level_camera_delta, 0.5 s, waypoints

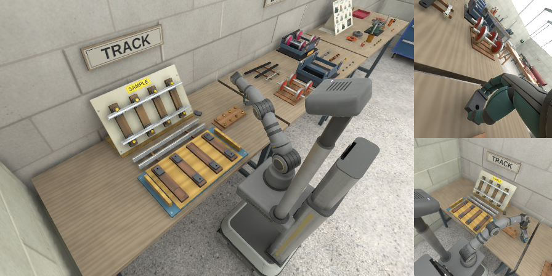R 310 926 1162, 2 100 0, 100 -2 9, 43, tips 13 11 104, 17 66 105, 3 66 105. Base. Camera 969, 3 74 67, 100 -4 0

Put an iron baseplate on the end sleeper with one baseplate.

R437470396501455500485t500526495i500483496m500491498 B500500500
